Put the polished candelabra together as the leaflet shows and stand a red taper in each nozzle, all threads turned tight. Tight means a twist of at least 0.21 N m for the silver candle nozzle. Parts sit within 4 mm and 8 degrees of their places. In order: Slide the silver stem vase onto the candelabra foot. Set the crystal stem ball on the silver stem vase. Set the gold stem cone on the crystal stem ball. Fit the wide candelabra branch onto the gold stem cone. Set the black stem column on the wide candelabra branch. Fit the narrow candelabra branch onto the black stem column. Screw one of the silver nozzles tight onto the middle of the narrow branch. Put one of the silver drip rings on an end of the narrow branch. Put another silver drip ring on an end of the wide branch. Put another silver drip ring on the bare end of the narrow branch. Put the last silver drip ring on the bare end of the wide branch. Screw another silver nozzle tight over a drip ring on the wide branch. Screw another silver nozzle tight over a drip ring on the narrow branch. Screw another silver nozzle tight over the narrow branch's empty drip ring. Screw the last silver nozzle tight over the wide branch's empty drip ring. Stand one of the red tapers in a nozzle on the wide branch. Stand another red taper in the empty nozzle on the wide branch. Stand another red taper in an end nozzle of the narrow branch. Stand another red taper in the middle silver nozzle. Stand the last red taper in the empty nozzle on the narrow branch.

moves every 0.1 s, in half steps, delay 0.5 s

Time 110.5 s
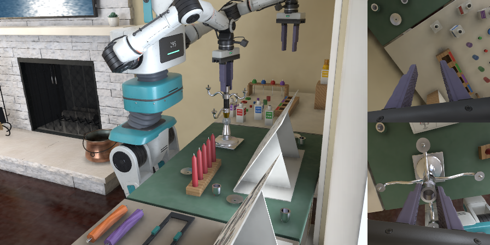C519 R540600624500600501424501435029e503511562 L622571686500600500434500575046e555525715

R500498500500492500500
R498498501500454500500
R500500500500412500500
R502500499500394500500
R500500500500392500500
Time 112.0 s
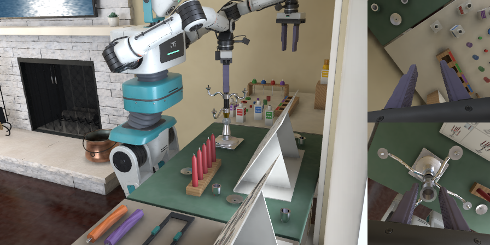C519 R540600624500600500504500400041e506519558 L622571686500600500434500575046e555525715

R499500498500392500500
R500500500500390500500
R500500500500390500500
R500500500500392500500
R500502500500392500500
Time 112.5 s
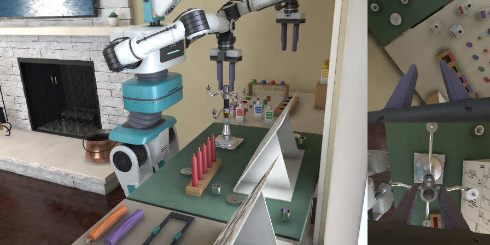C519 R540600624500600500588500453041e509525556 L622571686500600500434500575046e555525715

R500502500500390500500
R500500500500390500500
R500500500500392500500
R500500500500392500500
R500500500500390500500
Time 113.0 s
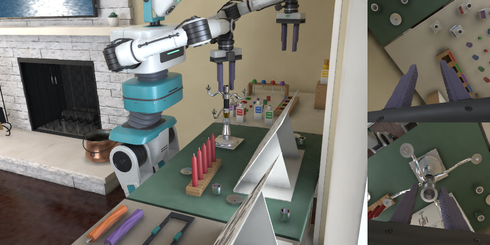C519 R540600624500600500585500553041e510532555 L622571686500600500434500575046e555525715

R500500500500390500500
R500500500500398500500
R500500500500438500500
R500500500500480500500
hold
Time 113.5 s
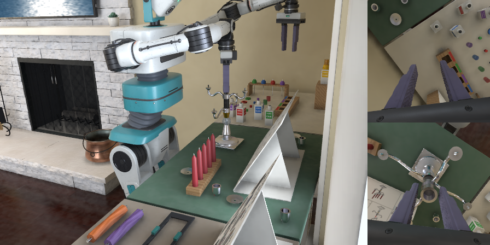C519 R540600624500600500497500600041e511537554 L622571686500600500434500575046e555525715

R500500500500500500476
hold
hold
hold
hold
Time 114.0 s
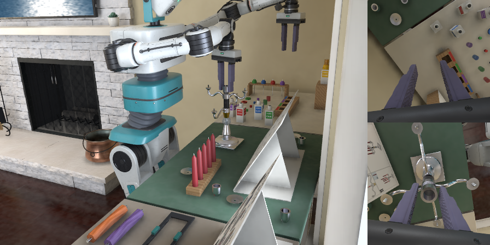C519 R540600624499600500433499574041e512539555 L622571686500600500434500575046e555525715

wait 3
R502500499499546498500e497488499
R502500499499594498500
R502500499498608501500
R502500499498608501500
R502500499498610501500
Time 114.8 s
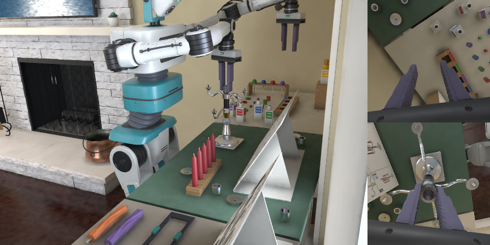C519 R540600624499600500433499574029e512539555 L622571686500600500434500575046e555525715

R502500499497610499500
R501500497497610499500e495478503
R501500497500610500500
R501500497500610500500
R501500497498608501500
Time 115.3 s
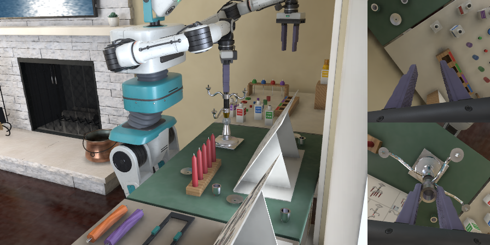C519 R540600624499600501513500599029e511536555 L622571686500600500434500575046e555525715

R501500497498608501500
R501500497500610500500e493474503
R499500498500610500500
R499500498498606501500
R499500498498588501500
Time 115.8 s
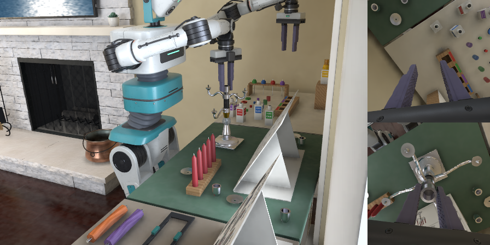C519 R540600624500600500593500538029e510532555 L622571686500600500434500575046e555525715

R499500498500570500500
R499500498500560500500
R499500498500558500500
R499500498500560500500
R499500498500560500500
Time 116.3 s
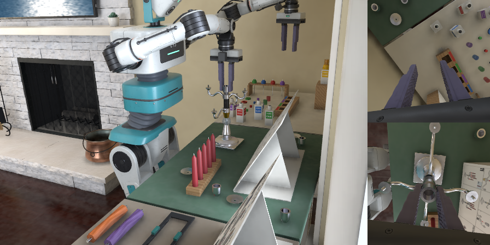C519 R540600624500600500581500442029e509525556 L622571686500600500434500575046e555525715

R499500498498560501500
R499500498498560501500
R499500498500560500500
R499500498500562500500
R502500499500562500500
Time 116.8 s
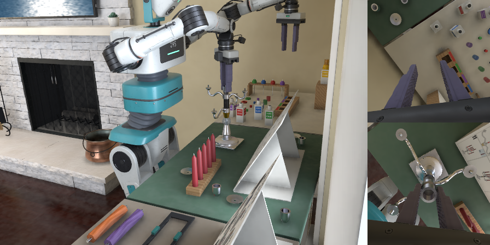C519 R540600624500600500536500407029e507522557 L622571686500600500434500575046e555525715

R502500499498560501500e493478512
R499500498498558501500
R497500499500554500500
R499500498500536500500
hold
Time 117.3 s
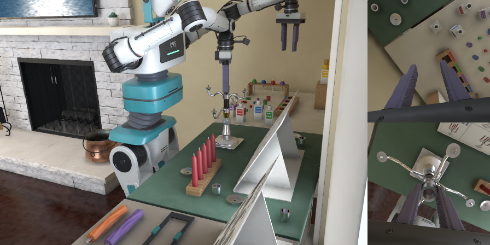C519 R540600624500600501480500402030e506518559 L622571686500600500434500575046e555525715

hold
R499500498500526500500
R499500498500550500500
R499500498498556501500
R499500498498554501500
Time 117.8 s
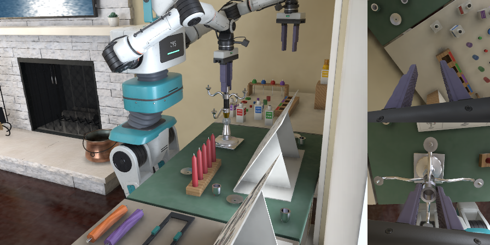C519 R540600624499600500442500419028e504514561 L622571686500600500434500575046e555525715

R499500498500536500500
hold
hold
R499500498498526501500
R499500498498550501500
